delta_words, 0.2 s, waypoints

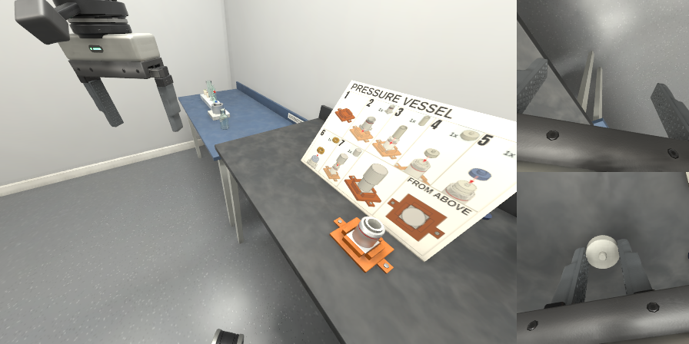R 566 322 138, 1 100 1, -19 -1 98, 31. L -202 129 292, 0 100 0, -99 0 16, 110. Base. Camera 396, 0 65 76, 100 0 0

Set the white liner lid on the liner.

R left 46 up 14 near 21 tipnear 1 tipleft 1 close 10 L right 0 B500500500
